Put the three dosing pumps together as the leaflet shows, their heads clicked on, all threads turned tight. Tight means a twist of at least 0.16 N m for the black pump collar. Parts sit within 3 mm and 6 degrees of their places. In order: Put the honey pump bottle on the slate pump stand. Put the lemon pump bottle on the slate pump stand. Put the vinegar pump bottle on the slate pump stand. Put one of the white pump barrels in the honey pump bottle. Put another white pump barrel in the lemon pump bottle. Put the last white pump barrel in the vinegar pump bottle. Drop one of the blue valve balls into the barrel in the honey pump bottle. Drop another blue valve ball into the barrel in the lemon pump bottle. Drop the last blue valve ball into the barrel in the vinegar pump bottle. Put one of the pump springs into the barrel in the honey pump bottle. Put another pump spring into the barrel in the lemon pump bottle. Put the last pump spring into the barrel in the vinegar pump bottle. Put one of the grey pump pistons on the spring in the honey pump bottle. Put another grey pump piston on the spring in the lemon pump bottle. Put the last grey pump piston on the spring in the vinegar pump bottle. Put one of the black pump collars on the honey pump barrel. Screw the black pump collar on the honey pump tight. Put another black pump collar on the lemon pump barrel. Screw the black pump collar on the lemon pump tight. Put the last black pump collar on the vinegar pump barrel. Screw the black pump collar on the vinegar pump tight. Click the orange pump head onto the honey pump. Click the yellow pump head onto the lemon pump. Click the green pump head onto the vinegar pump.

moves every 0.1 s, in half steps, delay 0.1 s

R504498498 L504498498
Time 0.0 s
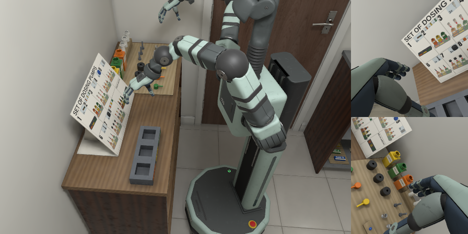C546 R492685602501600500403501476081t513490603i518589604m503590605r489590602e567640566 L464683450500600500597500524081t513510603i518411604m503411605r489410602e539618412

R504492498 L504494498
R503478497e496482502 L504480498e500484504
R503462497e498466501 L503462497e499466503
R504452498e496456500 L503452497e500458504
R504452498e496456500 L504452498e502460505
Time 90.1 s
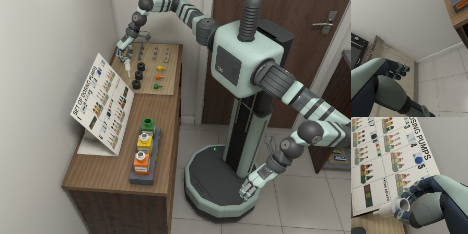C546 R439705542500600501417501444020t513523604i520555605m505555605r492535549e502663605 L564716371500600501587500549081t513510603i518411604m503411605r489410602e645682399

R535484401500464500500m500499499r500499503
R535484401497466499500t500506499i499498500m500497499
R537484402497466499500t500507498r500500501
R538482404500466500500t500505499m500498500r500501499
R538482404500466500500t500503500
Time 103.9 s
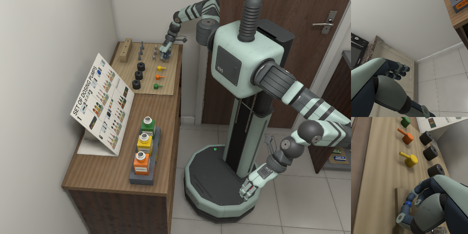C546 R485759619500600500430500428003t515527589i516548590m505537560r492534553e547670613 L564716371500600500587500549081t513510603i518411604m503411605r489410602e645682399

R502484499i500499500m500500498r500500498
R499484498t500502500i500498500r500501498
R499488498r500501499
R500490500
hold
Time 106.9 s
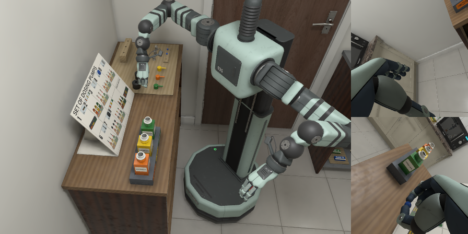C546 R464724513500600500499500400002t514527590i515548591m505537557r492535550e489667597 L564716371500600500587500549081t513510603i518411604m503411605r489410602e645682399

R494480393498486501500
R495480395500488500500
R494482393501488502500e439496398
R496484392499488503500e453498394
R497484394498490501500e462494396
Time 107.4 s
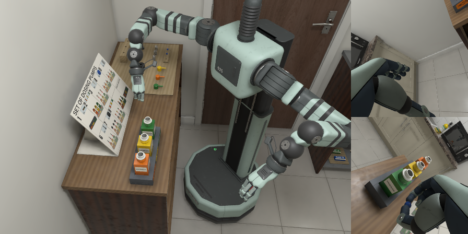C546 R461719482500600500512500401002t514527590i515548591m505537557r492535550e469665572 L564716371500600501587500549081t513510603i518411604m503411605r489410602e645682399

R498484393498492501500e472494392
R501486394498492501500
R501488394500492500500
R503490394500492500500t500503499
R505492393498494501500t500504499
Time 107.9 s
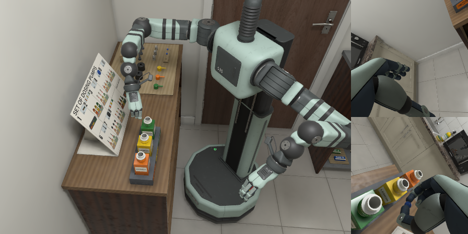C546 R461716452501600500521500402002t514527590i515548591m505537557r492535550e462663542 L564716371500600501587500549081t513510603i518411604m503411605r489410602e645682399

R505496395499496503500i500496499m500500499r500500499e517494387
R510500395499496503500i501496498m500501498
R512506398r500501498
R511516412498498501500t501504498
R513528431m500500499
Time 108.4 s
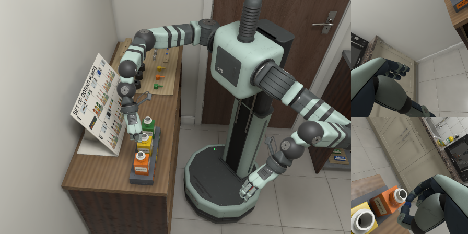C546 R463716422500600500525500403002t514528591i516548591m505537555r492535549e468660510 L564716370500600501587500549081t513510603i518411604m503411605r489410602e645682399

R508532464
R502528490
R499516503
Rt500503499i500496499
Rt500502499i500497499m500500501r500500501
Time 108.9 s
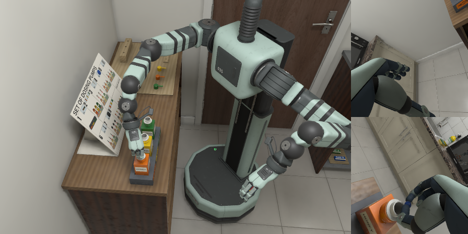C546 R465723412500600500526500403002t515528590i516548591m505537554r492536548e474663499 L564716371500600501587500549081t513510603i518411604m503411605r489410602e645682399

Rm500500502r500499501
Rr500499502
hold
R501498508
hold
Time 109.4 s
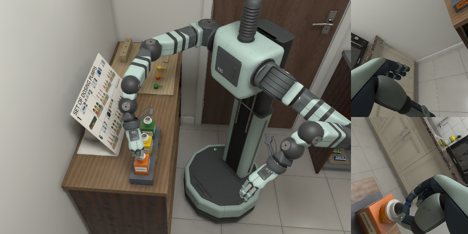C546 R465723412500600500526500403003t514528590i515548592m505537556r492535550e474663499 L564716370500600501587500549081t513510603i518411604m503411605r489410602e645682399

R501498506
hold
R502498504
hold
R502500504
R502506504
R502512504
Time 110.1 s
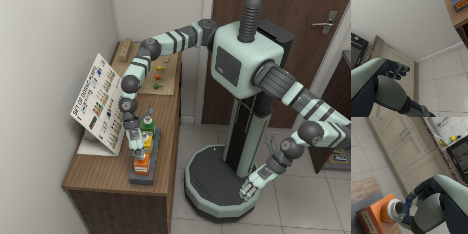C546 R465723412500600500526500403003t514528590i515548592m505537556r492535550e473663500 L564716370500600501587500549081t513510603i518411604m503411605r489410602e645682399

R502512504
R502508504t500501500i500498499
R502504504t500501500i500499500
Rt500499500i500501500
hold
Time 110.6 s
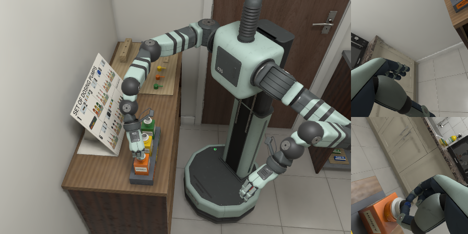C546 R465726412500600500526500403003t514527591i515548592m505537556r492535550e473665500 L564716370500600501587500549081t513510603i518411604m503411605r489410602e645682399

Rt500499500i500501500
Rt500498500i500502500
Rt500495500i499505500
Rt500496500
Rt500499500i499504500m500499503r500499503
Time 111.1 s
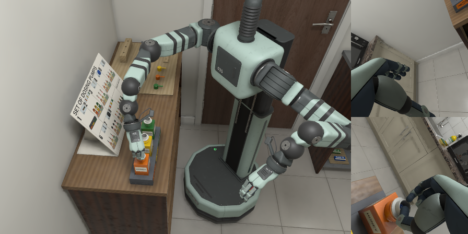C546 R465726412500600500526500403007t514525591i515551592m505537556r492535550e473665500 L564716370500600501587500549081t513510603i518411604m503411605r489410602e645682399

Rm500499504r500499504
R502492504m500500505
R502480504r500500502
R499470513m500500502
R498466534500504500500r500500501e482490532
